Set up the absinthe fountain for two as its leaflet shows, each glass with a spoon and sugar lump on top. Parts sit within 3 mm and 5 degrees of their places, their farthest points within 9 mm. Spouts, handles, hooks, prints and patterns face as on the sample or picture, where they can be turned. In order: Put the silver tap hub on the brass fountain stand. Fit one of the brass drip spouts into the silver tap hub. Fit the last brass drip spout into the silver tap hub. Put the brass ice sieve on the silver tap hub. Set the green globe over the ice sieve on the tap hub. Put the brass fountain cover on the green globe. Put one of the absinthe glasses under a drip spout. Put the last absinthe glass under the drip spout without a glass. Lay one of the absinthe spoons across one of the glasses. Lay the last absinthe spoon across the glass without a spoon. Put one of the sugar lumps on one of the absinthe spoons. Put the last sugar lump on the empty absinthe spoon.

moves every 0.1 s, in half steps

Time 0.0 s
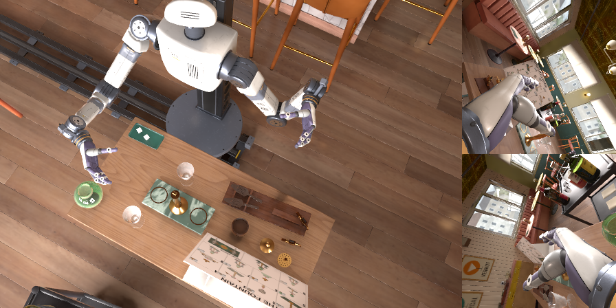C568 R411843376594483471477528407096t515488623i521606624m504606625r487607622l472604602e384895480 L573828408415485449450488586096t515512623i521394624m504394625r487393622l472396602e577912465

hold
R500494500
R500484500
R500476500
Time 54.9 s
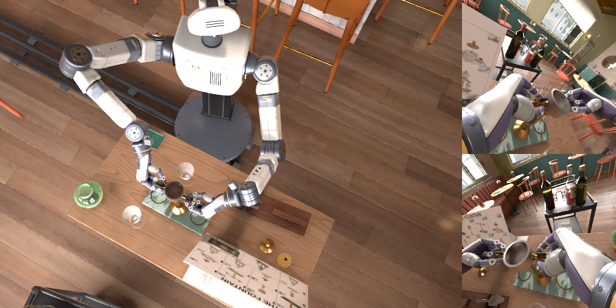C568 R457860363571560462448509415003t505535622i515562626m507545563r490543556l478541551e382804459 L481860351416532544545497589005t511467623i516439625m507455562r490457556l478458551e566891411

R493506504486486506500t501496500i500503500 L497504497494504505500t500504500i499496500
R482504505488490505500t503493501i500505500m500500502r500499502l500499501 L504504493495502503500t501509500i499491500m500500502r500501502l500501501
R482500505493494504500t506492502i499505500m500497504r500496504l500499504 L506502494t503510500m500500505r500500504l500501504
R489498503495496503500t507495502i500503500m500500505r500499505l500499503 L508500494i500495500m500501506r500501504l500501503
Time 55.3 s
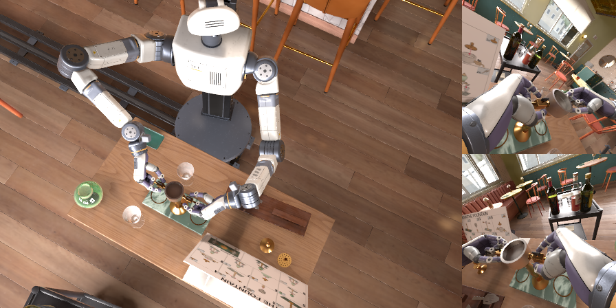C568 R454860364571560462453500412013t510528623i515567626m507543566r490541559l478540554e378808461 L481860350416532544547500588018t513476624i515430625m507455566r490457559l478460554e565891411

R493496502m500500506r500499503l501499506 L510502495499500502500t502503501i500499500m500501510r500503504l501501506
R495496503t503500501m499502505r500500502l501499504 L507504496t501500501m499500506r500503504l501501504
Ri500499500m499500505r500500502l501499504 Lr500501504l501501504
Rt501500500m500499504r500500502l500500502 L500502500t501499500m500500504r500499503
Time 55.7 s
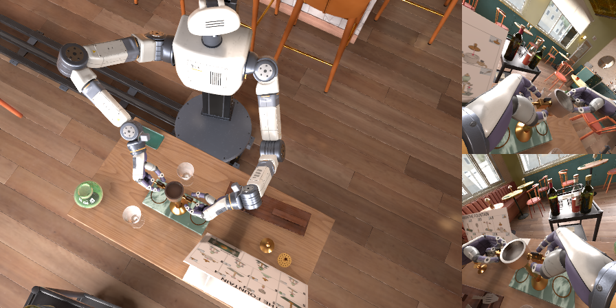C568 R454860364571559462453500411014t514527625i516568626m506544572r490541562l479539558e377808462 L483861349416532544547500588019t514477624i515429625m506456572r490460564l479461559e565891412

Rt501500500m500499503r500500502 Lm500500504r500500502
Rr500500502 Lm500500504r500500502
R498500501r500500502 L500500500
R488498507r500500502 L512500493
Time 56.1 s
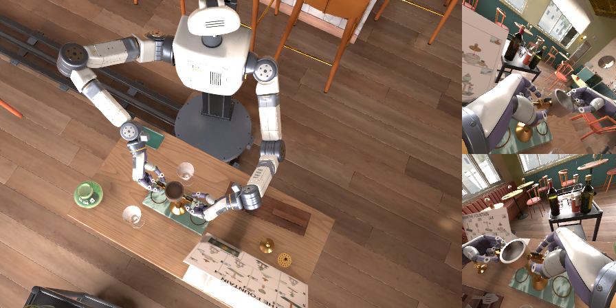C568 R453860364571559462453500411014t515527624i516567626m506543574r490541565l478539559e377808462 L483861349416532544547500588019t515477624i515429625m506456576r490460566l479461559e566891412

R473492515 L530498484
R454486526500502500500 L552496474500498500500m500500499
R445480536501504498500 L569496467501494498500
R440472546499510498500 L581506462501488496500m500500498
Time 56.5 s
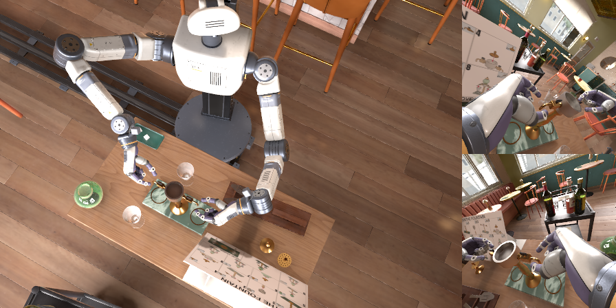C568 R444856370571559461451500413014t515527624i516567626m506543574r490541566l478539559e373807471 L495860343415532542544500590019t515477624i515430625m506456575r490460566l479461559e569889411

R442464553498514499500 L586516464501482496500t500497500i500504500
R451460558498520499500 L588528466502472494500t501492499i501507499r500500499
R464460556501522498500 L587536470500466492500t500497500i500503500r499500500
R478470544501520498500 L584540471500462492500t501491498i501509498m500500499r500500499l500500499
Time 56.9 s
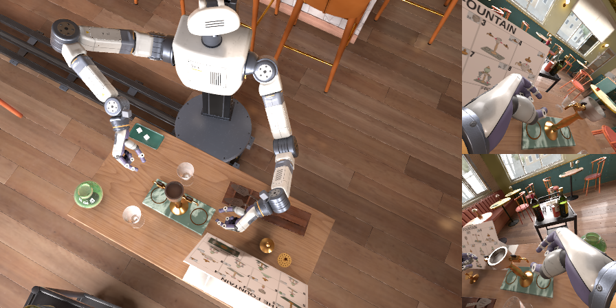C568 R435849380566558452441500419014t515527624i516567626m506543574r490541566l478539559e367808487 L510865336411535527528498596011t515471624i516435625m506456574r490460566l479461559e580891415

R487480528500514500500 L580542472502462492500t500501500i500499500m500500501r500500501l500500501
R494490513500508500500 L580544472503460490500t499502501i499498501
L580544472503460490500t499505501m500500501l500500501
L579540474501460490500
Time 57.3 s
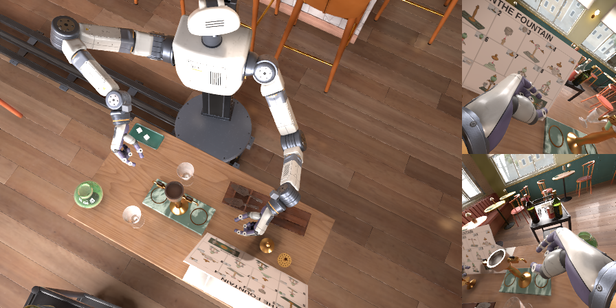C568 R433846384563557447436500423014t515527624i516567626m506543574r490541566l478539559e366808491 L529875329409541499497495600013t515473624i515433626m506457575r490460566l478461560e589895423

L577542473500462492500t500501500
L577542473502462492500
L577544473503462490500
L577542473503460490500
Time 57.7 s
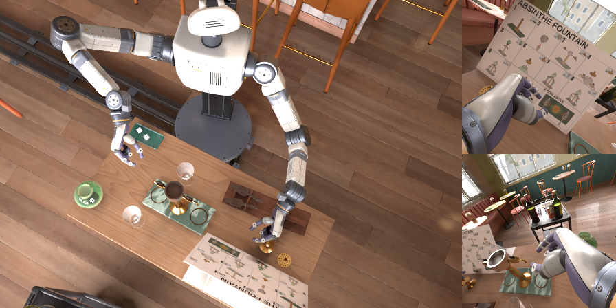C568 R433846384563557447436500423014t515527624i516567626m506543574r490541566l478539559e367808491 L545884322415547476470495595014t515473624i515433626m506457575r490460567l478461560e595897430

L577542473501460490500
L576542471500462492500
L576542471502462492500
L576542471503460490500
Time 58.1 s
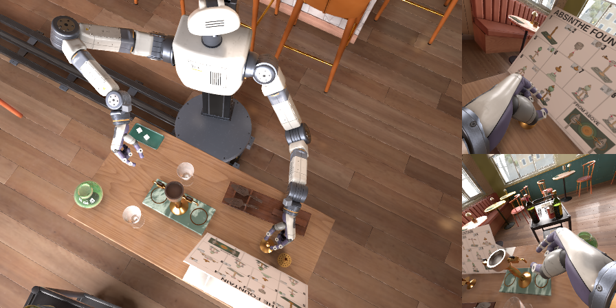C568 R433846384563557447436500423014t515527624i516567626m506543574r490541566l478539559e367808491 L561893315428552455445496584013t515473624i515433626m506457575r490460567l478461560e596899433

L573542472503460490500
L566542474502464492500
L559536476500468492500
L545526482500476494500
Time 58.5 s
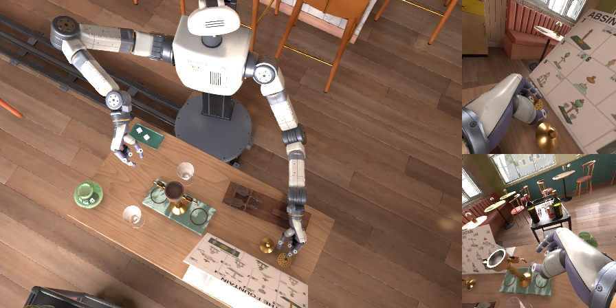C568 R433846384563557447436500423014t515527624i516567626m506543574r490541566l478539559e367808491 L575901310444557440427499568013t515473624i515433626m506457575r490460567l478461560e592902434

L531516488501484496500
L514508494501492498500
L503502497501496498500
L500500500
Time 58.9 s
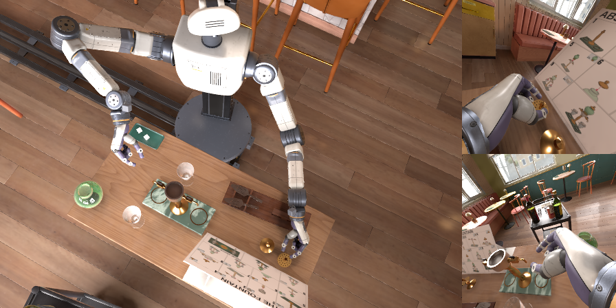C568 R433846384563557447436500423014t515527624i516567626m506543574r490541566l478539559e367808491 L578902308448558437423500564013t515473624i515433626m506457575r490460567l478461560e590903433

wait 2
L500500500
L501502498
L500508492
L502516486
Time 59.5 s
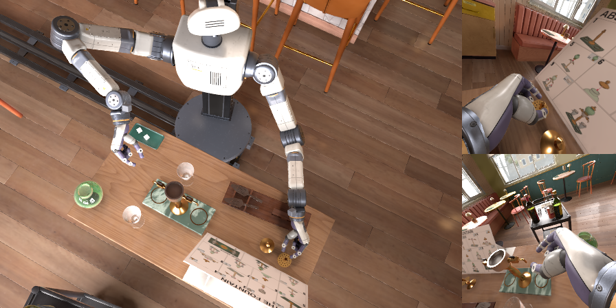C568 R433846384563557447436500423014t515527624i516567626m506543574r490541566l478539559e367808491 L578903308448558437423500564013t515473624i515433626m506457575r490460567l478461560e590903433

L500524479
L496530478
L495524484
L495516490t500495500i500507500
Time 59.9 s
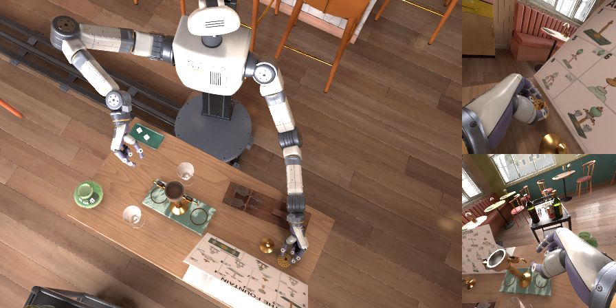C568 R433846384563557447436500423014t515527624i516567626m506543574r490541566l478539559e367808491 L578908304448558437423500564013t515473624i515433626m506457575r490460567l478461560e587902431

L497510495
L497508497t500495500i501508499
Lt500496500i501508499
Lt500496500
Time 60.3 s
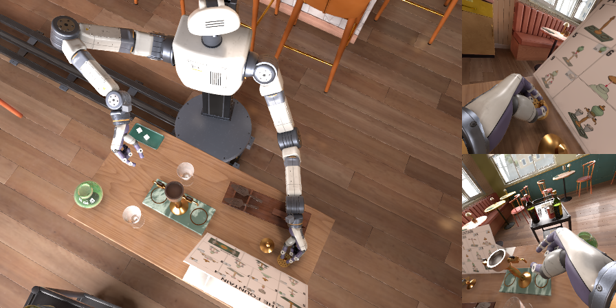C568 R433846384563557447436500423014t515527624i516567626m506543574r490541566l478539559e367808491 L577910303448558437423500564004t515468624i516442626m506457575r490460567l478461560e586903430

L500500500t500499500i500501500
Lt501495498i501504498m500500499r500500499l501500499
Lt501491497i501508497m500500497r500500497l501500497
Lt501489496i502511496
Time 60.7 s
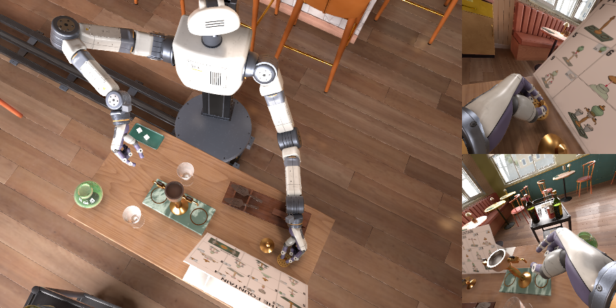C568 R433846384563557447436500423014t515527624i516567626m506543574r490541566l478539559e367808491 L577910303448558437423500564003t515467624i516443625m506456574r490460565l479461559e586903430

Lm500500497r500500497l501500497
Lt501489497m500500497r500500497l501500497
Lm500500497r500500497
L500490500m500500497r500500497l500500498
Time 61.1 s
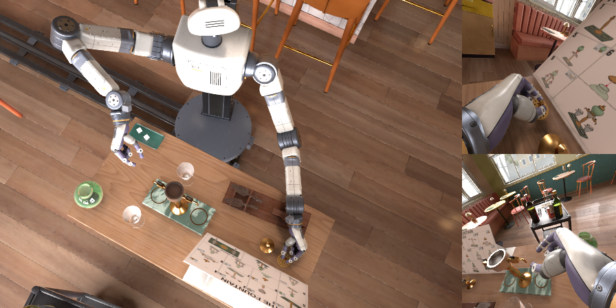C568 R433846384563557447436500423014t515527624i516567626m506543574r490541566l478539559e367808491 L577910303448558437423500564002t515466624i516443625m506456570r490460561l479461555e586903430

L500476500m500500497r500500497l500500498
L493454504499502502500
L480434511499504502500m500500497r500499497l500499498
L461422519500506500500
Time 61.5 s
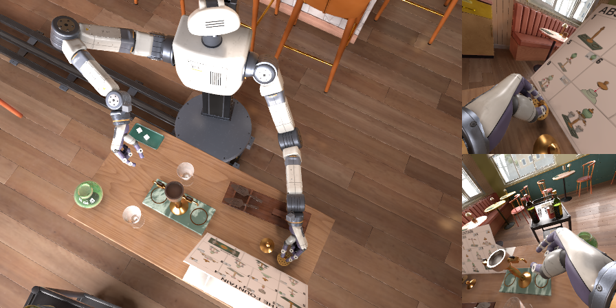C568 R433846384563557447436500423014t515527624i516567626m506543574r490541566l478539559e367808491 L575901304447557438424499565002t515466624i516443625m506456567r490460558l479461553e587901429

L443420529500510500500m500500497
L431422533500512500500r500499499l500499499
L426422536500512500500
L426422536500512500500m500499498r499499499l500499499e495488482
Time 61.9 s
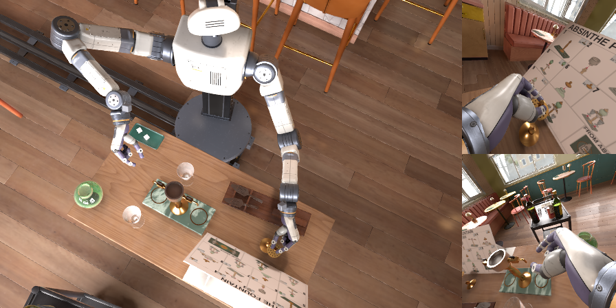C568 R433846384563557447436500423014t515527624i516567626m506543574r490541566l478539559e367808491 L562885311443557442429500570002t515466624i516443625m507456564r490459557l478459552e586900427

L427424534500512500500
L429422535500514500500
L426420536500514500500r500498499
L426424536500512500500
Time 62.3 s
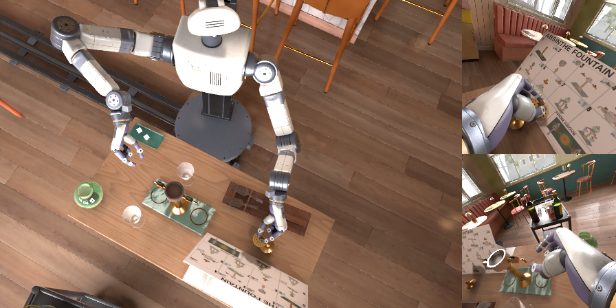C568 R433846384563557447436500423014t515527624i516567626m506543574r490541566l478539559e367808491 L547869318438557447435500576002t515466624i516443625m507455562r490458556l478459551e583897422

L424426537500512500500
L421430539500514500500
L419434538500514500500
L414440541500514500500
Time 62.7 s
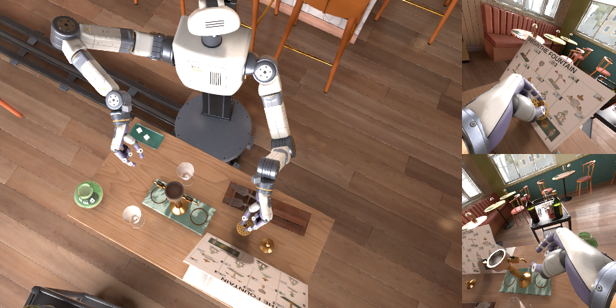C568 R433846384563557447436500423014t515527624i516567626m506543574r490541566l478539559e367808491 L531855326433557452442500581002t515466624i516443625m507455562r490457556l478459551e576892415

L412446542500514500500e462474467
L409454545502514501500e459474471
L406460547502512501500e451478475
L402466547500512500500e444482479
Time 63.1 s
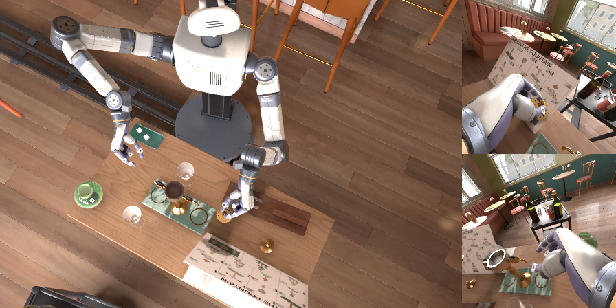C568 R433846384563557447436500423014t515527624i516567626m506543574r490541566l478539559e367808491 L515846335430558458449500586002t515466624i516443625m507455562r490457556l478459551e567887409

L402474547500512500500e445486483
L402480547500514500500e443488487
L402484547499514502500e447486488
L399486549499514502500e470472482
